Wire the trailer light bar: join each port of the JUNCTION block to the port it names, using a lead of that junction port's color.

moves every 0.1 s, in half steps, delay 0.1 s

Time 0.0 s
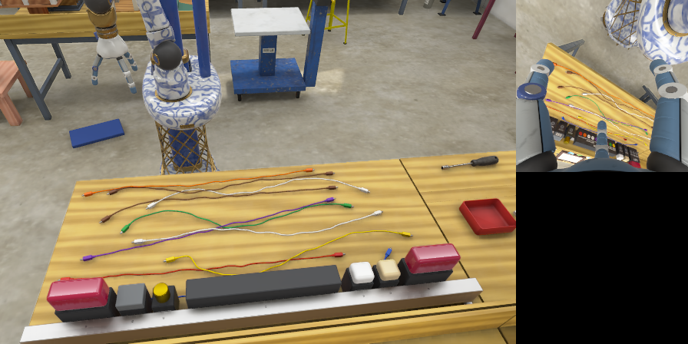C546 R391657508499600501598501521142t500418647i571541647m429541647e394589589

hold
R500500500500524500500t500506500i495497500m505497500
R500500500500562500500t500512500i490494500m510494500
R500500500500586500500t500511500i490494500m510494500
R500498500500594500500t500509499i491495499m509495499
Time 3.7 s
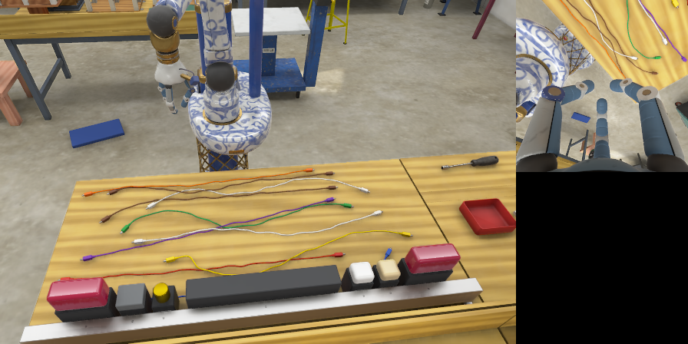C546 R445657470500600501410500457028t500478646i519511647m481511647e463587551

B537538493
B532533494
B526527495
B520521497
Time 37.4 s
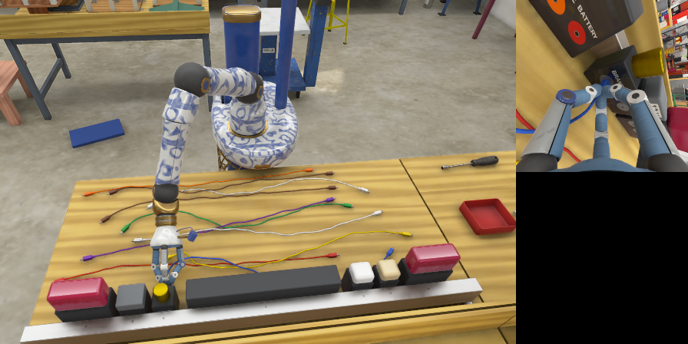C546 R443730368510554416417458464001t500492646i505504644m489504648e458627460

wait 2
R503502490t500521486i479487483m531484476
R499500496t500508494i492495493m516492488e505500496
R498498501t500492499i508504501m498503497e506498498
R501494504t500486501i514508503m491507499
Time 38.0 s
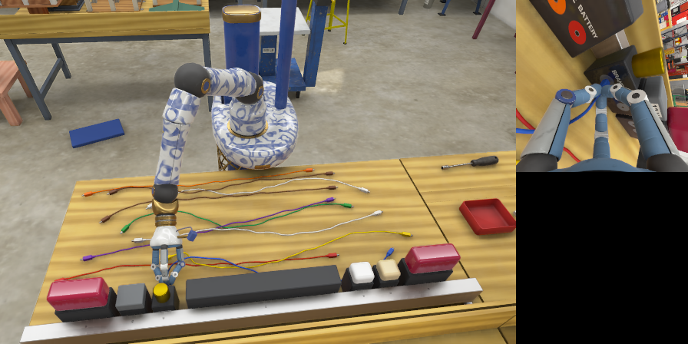C546 R443730368510554416417458463002t500491646i505504644m489505647e459627459

R509476514t500486501i516509504m490507500
R522460526500496500500i510506503
R553462528500484500500t500498500i504502501m497502501
R581474524501472502500
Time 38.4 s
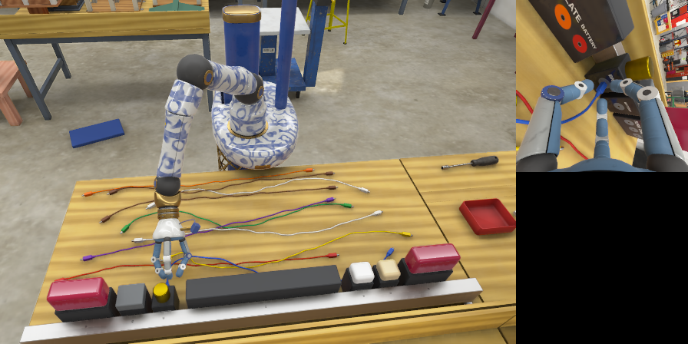C546 R447724372512553416418458461030t500477646i519512647m480512646e460622462

R596488518501464502500
R601496514501464502500
R602500512502464499500
R604502511502464499500
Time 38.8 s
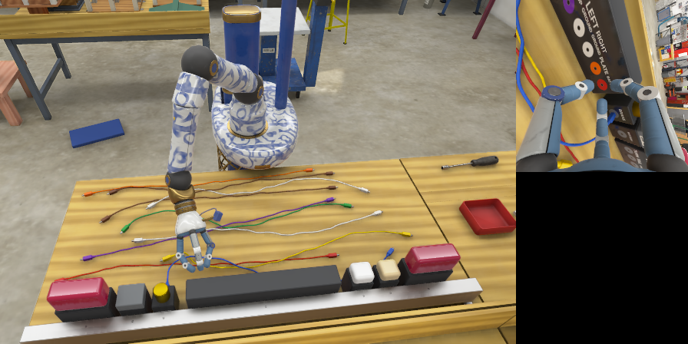C546 R469721376532554422431457442029t500478646i520512647m480512647e464618464

R602502512501464502500
R604502511501464502500
R602502512502464499500
R602502512502464499500
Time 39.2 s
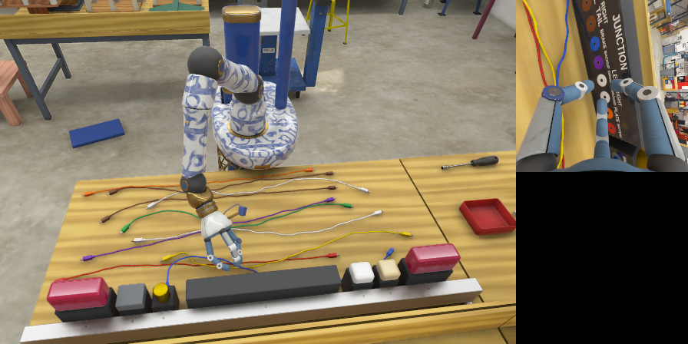C546 R492722379551554434449457426029t500478646i520512647m480512647e468617463

R602500512501464502500
R601500510501464502500
R601500510500466500500
R602500512500466500500
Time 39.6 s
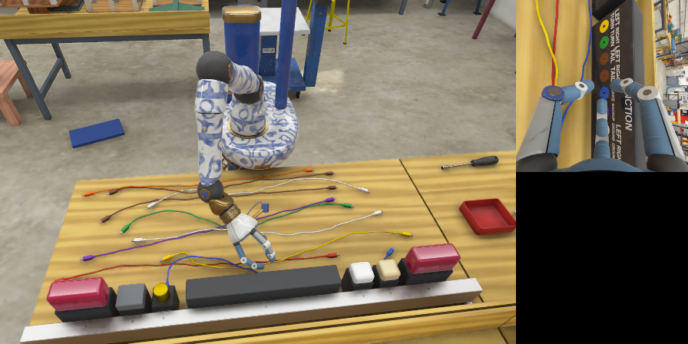C546 R515722382567555450471457414029t500478646i520512647m480512647e474618459

R604500511500464500500
R603500509501464502500
R603500509501466502500
R604500511500466500500
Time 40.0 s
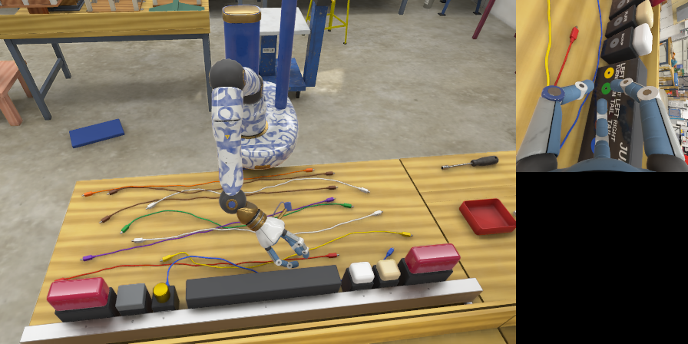C546 R538722385577556470495457410029t500478646i520512647m480512647e483621455

R604500511500466500500
R604500511501466502500
R604498511501466502500
R604498511500466500500
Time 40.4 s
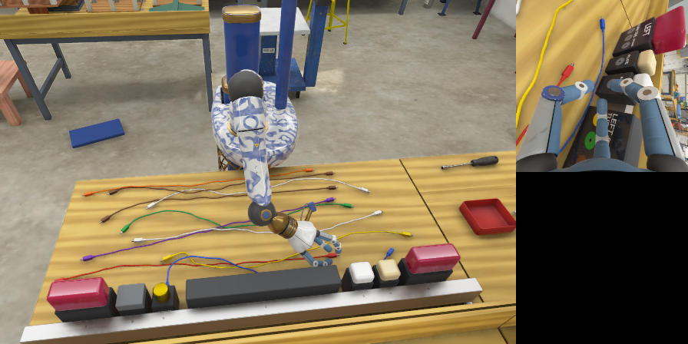C546 R561722388582557491520458411029t500478646i520512647m480512647e495627450

R604502511500466500500
R604504511500466500500
R602514516500466500500
R595524521500468500500
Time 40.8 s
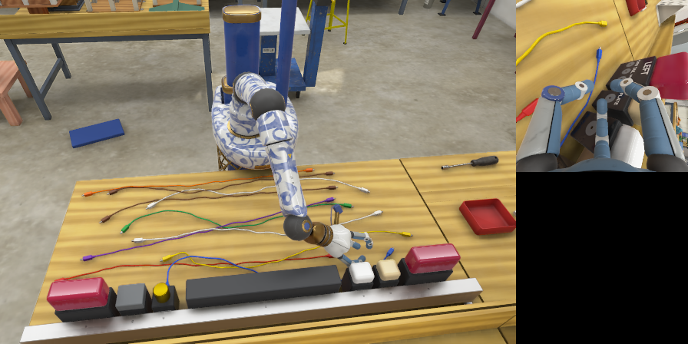C546 R584723391581557513543458420029t500478646i520512647m480511647e509637446

R570532523500478500500
R546534522500488500500
R522522513499494498500
hold
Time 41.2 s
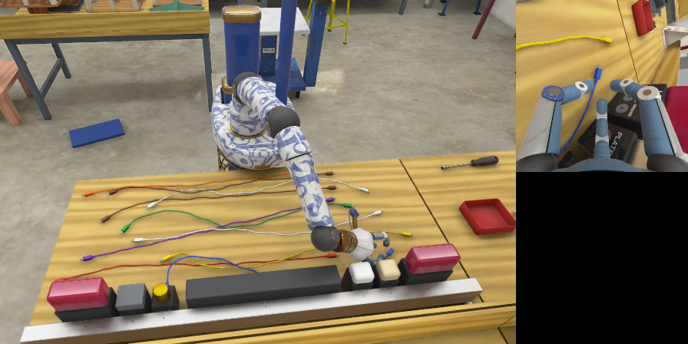C546 R597730397577558526555459427029t500478646i520512647m480511647e520650444

R500498500
R500498500500500500500
hold
hold
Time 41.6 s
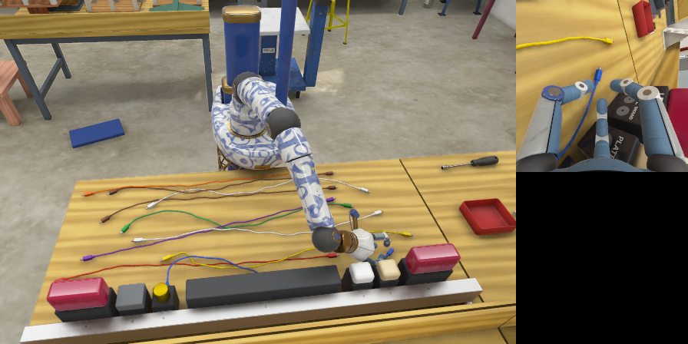C546 R597731397578557526555459427029t500478646i520512647m480511647e521651444

hold
R520508508497500499500t500498500i501501500m499501500
R542518517496498499500e515514501
R552526521496496499500
R549528518495496498500t500503500i497498500m503498500
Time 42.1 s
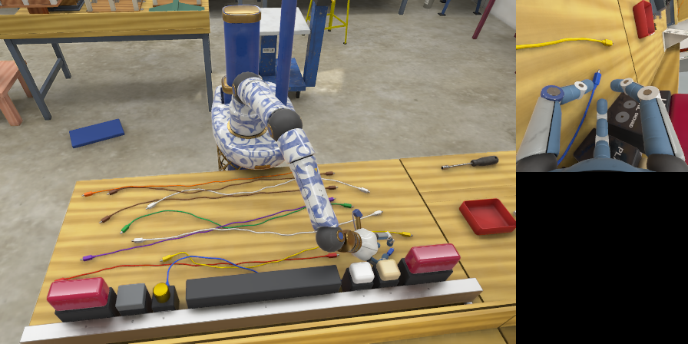C546 R604733399578557526556457429031t500476646i520512647m480512647e524654444

R535528513t500509500i492495500m508495500
R518526508497500499500t500512500i489493500m511493500
R508514504t500505500i497498499m503498499
R503504501t500503498i494496496m506496496
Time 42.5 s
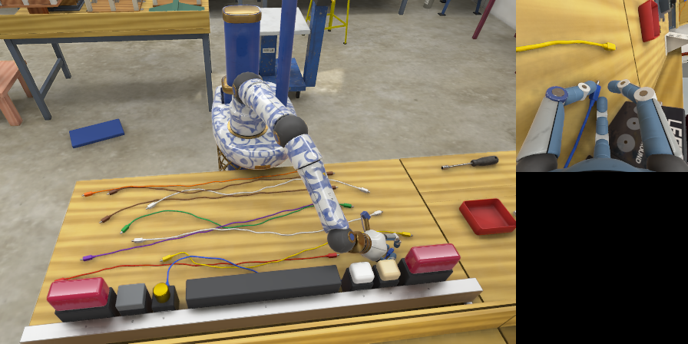C546 R610739402578557526556455431014t500485647i513508647m487509648e527658445

R500504500t500504497i493496495m508494494
R500508500m508494496
R500508500t500504498m506494497
R500510500
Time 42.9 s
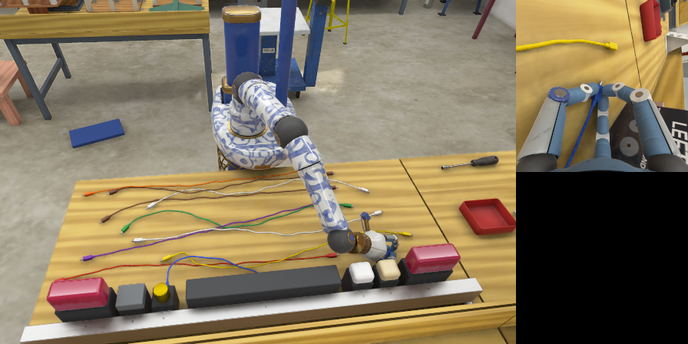C546 R610740402578557526556455431008t500486645i507504643m489509645e527659445

Rt500503499m504492497
R499510498t500502500
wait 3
R501508497
R501498497
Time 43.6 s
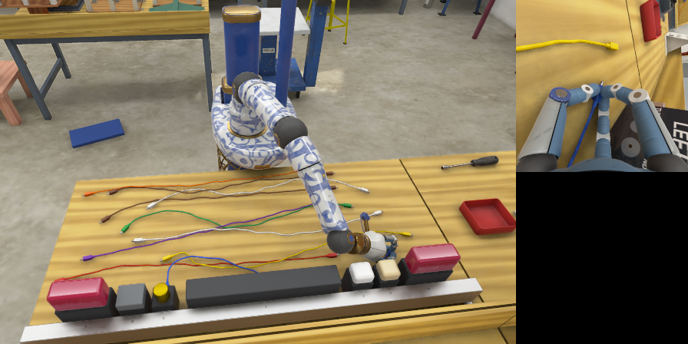C546 R610740402578557526556455431006t500488644i506503642m489510646e527660445

R500484500m504490496
R500464511
R497452522t500505497m505492497
R497468516t500506497m504494498
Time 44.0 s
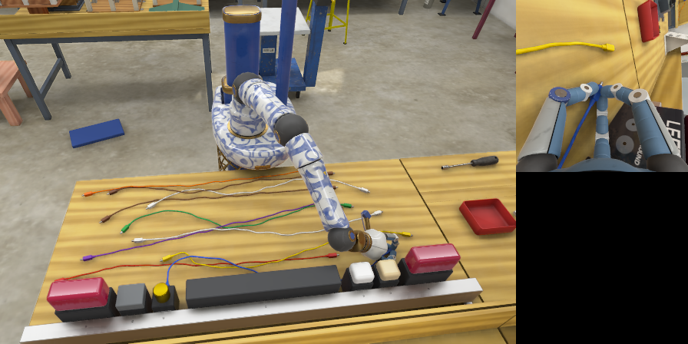C546 R610737402578557526556455431007t500485646i505503642m489507645e527655445

R499490504
hold
hold
R482482504500502500500t500508496i498499499m507493496
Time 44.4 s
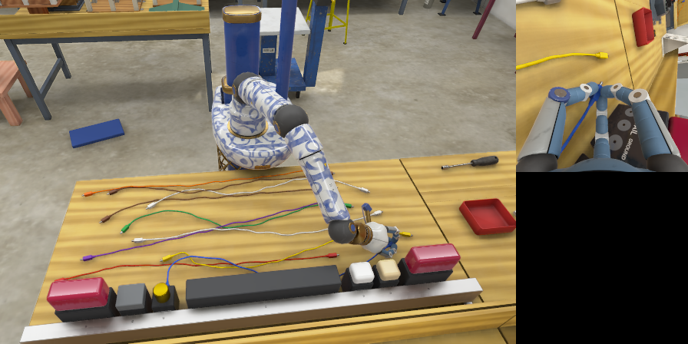C546 R610732404578557525556455431007t500485646i505503642m488506646e526650446

R462466507500506500500t500512494i493496496m512490493
R446466505499518498500i492495496m512490492
R438480499501530497500t500512494m512489492e439434507
R433490497501536497500
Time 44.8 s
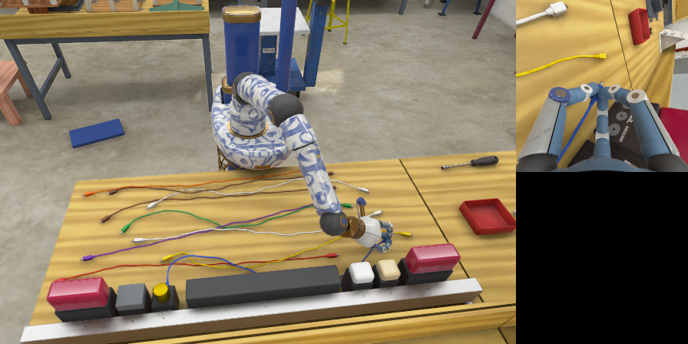C546 R603727405580557520551454427002t500486645i501501640m490507645e520640448

R433496497499536498500
R434498494499536498500
R434498494501536497500
R433498497501536497500t500508496i501501500m506491496
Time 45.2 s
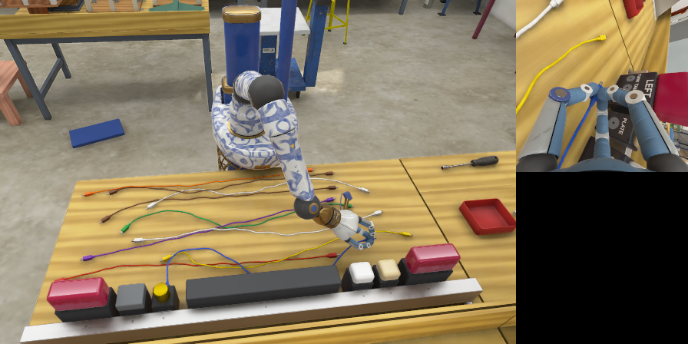C546 R589726404583555496527453416002t500486646i501500640m489507645e506629450

R435500496499536498500
R435500496499536498500i501500500
R437498495501536497500
R438498495501538497500
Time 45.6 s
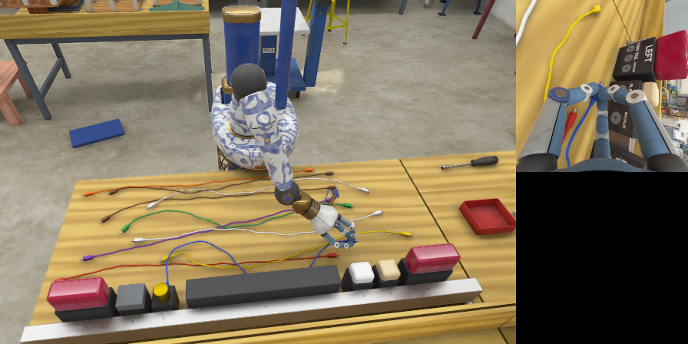C546 R574725402580554473502453412003t500486646i502501640m489507646e495622453

R438498495499538498500t500509496m507490495
R437498495499538498500i499500499m508489494
R436496493499538496500t500511495i497499499m509488493
R438496493499538496500t500512494i496498498m511488492
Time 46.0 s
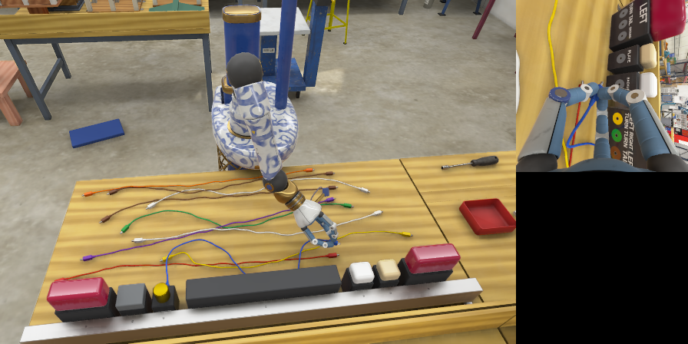C546 R558725400568552449473453416003t500486646i501500640m489507646e494616458

R438498493499538498500
R438498493499538498500
R438498493499538496500
R440496494499538496500
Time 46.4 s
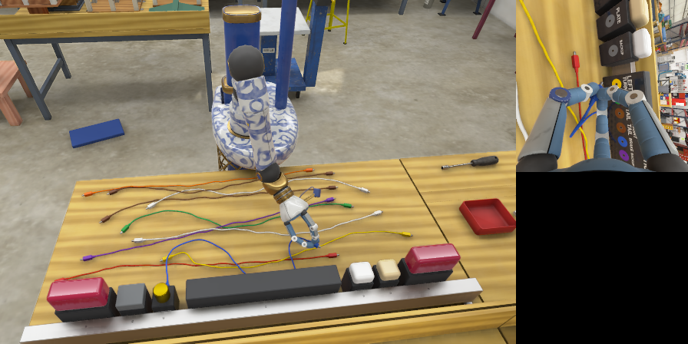C546 R545724398554551433453453426002t500486646i500500640m489507646e495614460

R440498494499538498500
R440498492501538497500
R440500488501538496500
R441504483499538496500
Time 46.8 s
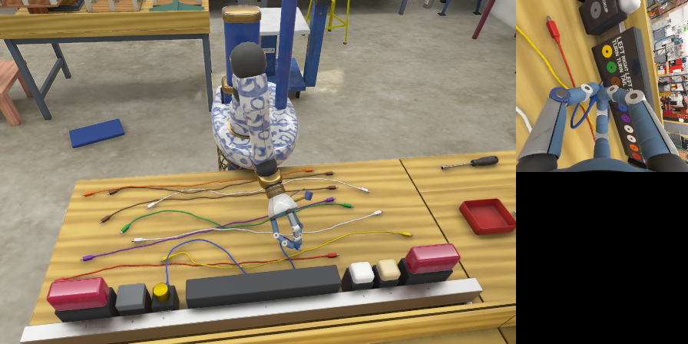C546 R531724396534550421432454442002t500486646i500500640m489507646e496613461

R444508480499538498500i497498497m510488493
R450512473499538498500
R454516468499538498500
R461522463499530498500
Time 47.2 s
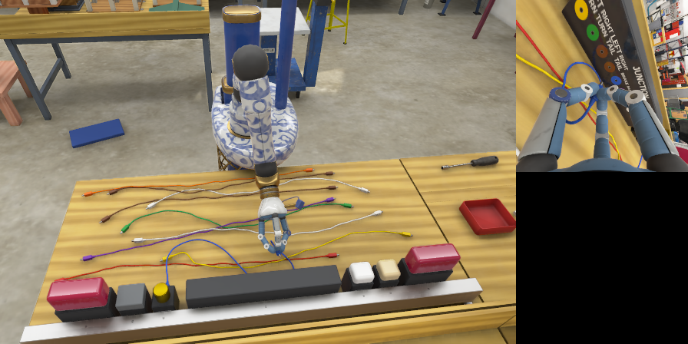C546 R518725392511549414418456464002t500486646i500500639m489506646e498615459

R472522463499520498500
R485514478499512498500
R497504492500504500500
hold
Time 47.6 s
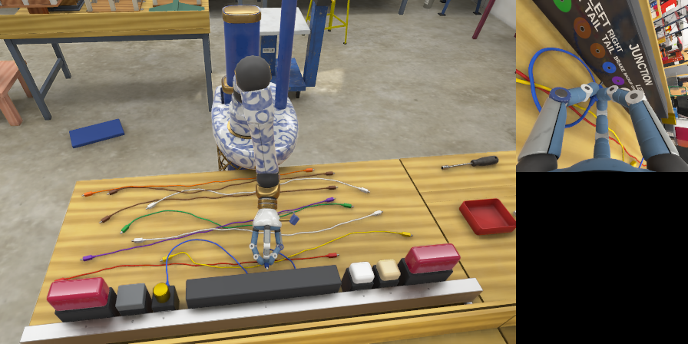C546 R511730385497549413413457478002t500486646i500499639m489506646e499619455

hold
hold
R503496480507502502500
R505492460513506502500
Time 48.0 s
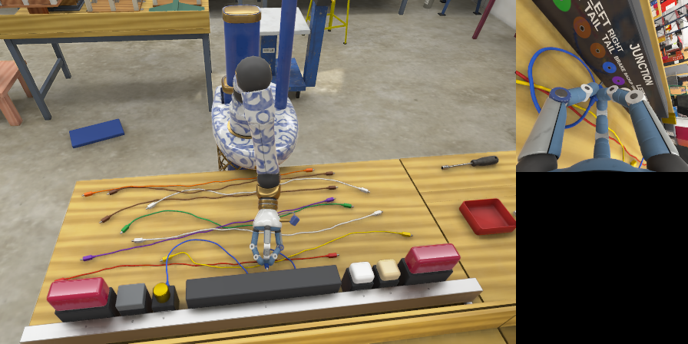C546 R511730384497550413413456478002t500486646i500499639m489506646e500619455

R507492459515506501500
R505494468513504502500
R503496480i498498498m509488493
R503498486
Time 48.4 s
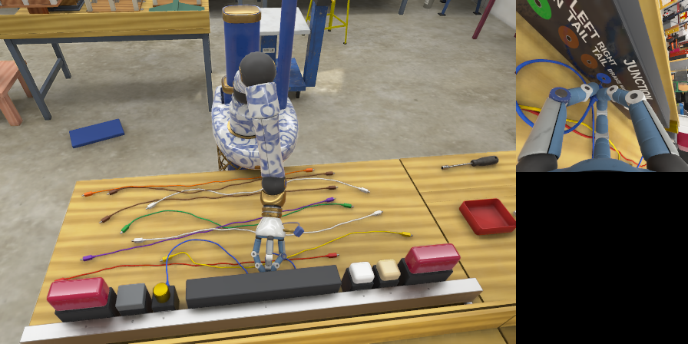C546 R512729376493558419412457477002t500486646i500499639m489506646e502617457

R502498487
R500500489
R501500491
R502500489
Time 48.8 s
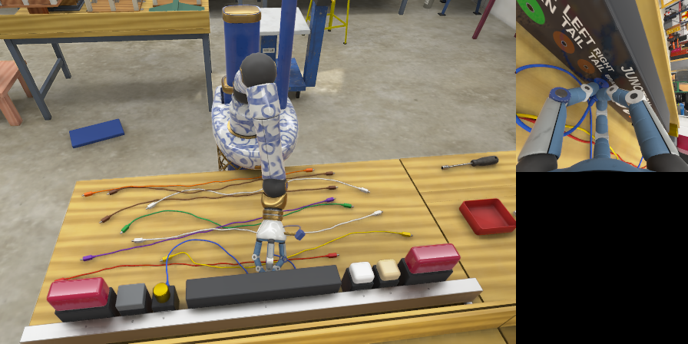C546 R512729374493558419412457477002t500486646i500499639m488506646e503618457

R500500489
R501500491
hold
hold
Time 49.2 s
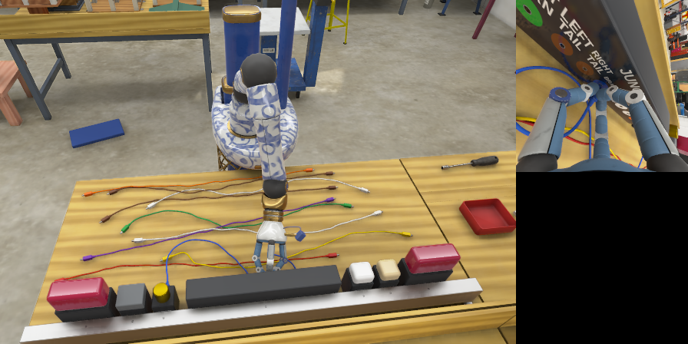C546 R513729373493558419412457477003t500486646i500499638m488505646e503618457

hold
R499500496t500507497i499499500m505495498
R500500500t500501500i499500500m501500500
R500500500t500499500i501501500m499500500
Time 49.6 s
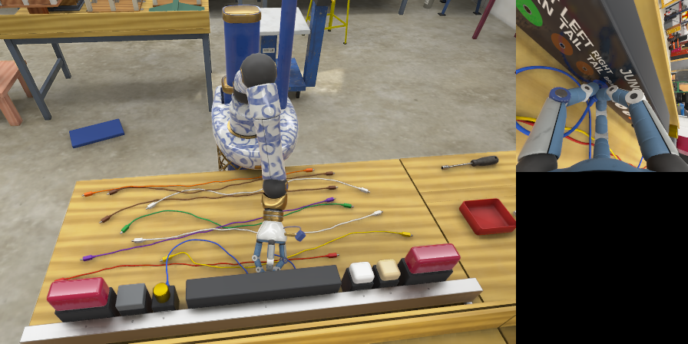C546 R512729373493558419412457477003t500486646i500499639m487506646e503618457

Rt500498500i502501500m499500500
R499500498500492500500t500498499i503501500m498500499
R497500499500484500500
R496500501500482500500
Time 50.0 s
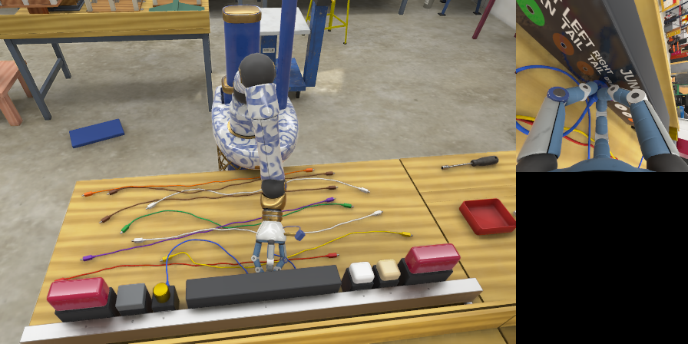C546 R513729373496558419413457474006t500484646i501500639m486507646e502618457

R497500503500480500500t500499500
R495508521500480500500
R491514535500482500500t500500501i509506508m501501501
R496510525t500498501i511507508m503500501
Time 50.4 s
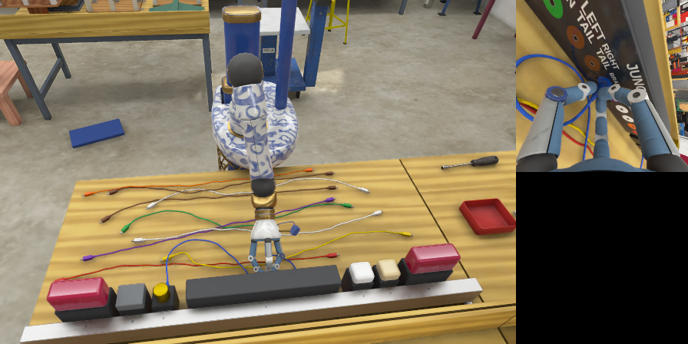C546 R512730376507558419418457462008t500482646i503501639m485507645e494618456

R498502507500496500500
R500500500m504499500
Rm504498500
Ri501501500m504498500
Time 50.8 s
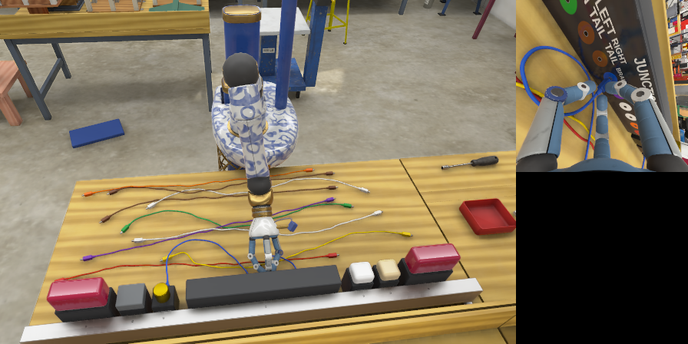C546 R512731378510558419419457459015t500481647i513507647m488507646e491618456

R500498500m504498500
R501496497m504498500
R502496493m504497500
R500496489t500506498i493496497m507496496
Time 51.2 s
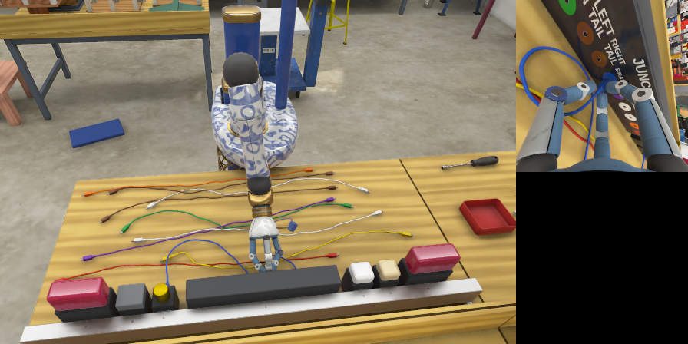C546 R512730378510558419419457459013t500481647i514508647m492504647e491618457

R501496485
R503498484t500506498i493496497
R503498484t500507498i495497498m507498497
Rt500507497i495498497m508498496
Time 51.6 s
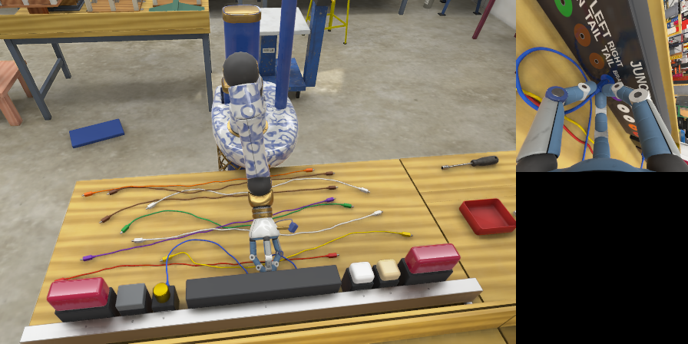C546 R512730377510559420419458459006t500482646i507504644m493502645e492618457

Rt500508497i495497497m509497496
Rt500510496i494497497m510497495
Ri493496496m511496494
Rt500511495i492496495m512495493
Rt500512495i491495495m513495493
hold
R500500494t500508496i496498497m508498496
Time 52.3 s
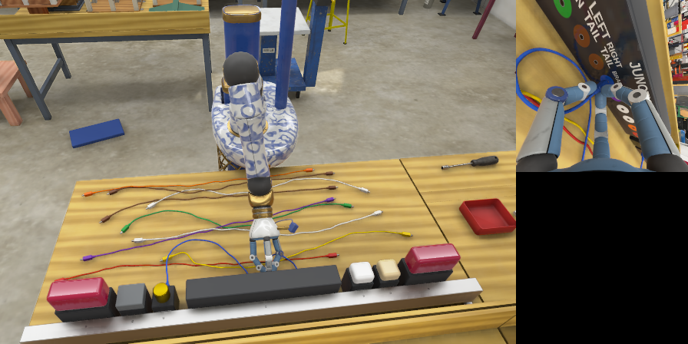C546 R512729376510559420419458459005t500482646i506503644m493501644e491618457

R499500498t500501499i506504501m496505500
R500500500t500496500i512507502m488509502
R501498502t500495501i513507503m487509503
Rt500495501m489507502
